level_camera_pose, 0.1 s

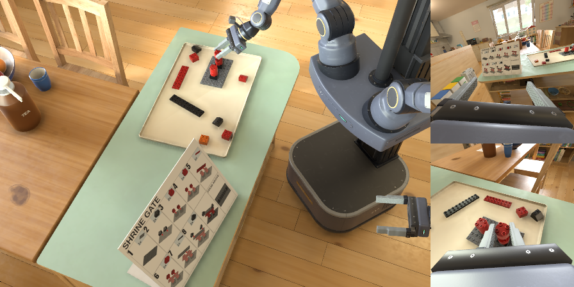R -86 1410 1386, -80 58 -16, -20 0 98, 31. L 379 1234 561, -97 16 18, 23 33 92, 110. Base. Camera 2220, -6 83 55, 100 7 0
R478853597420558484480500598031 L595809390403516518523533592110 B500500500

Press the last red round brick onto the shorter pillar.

R479856597420558485481500598000
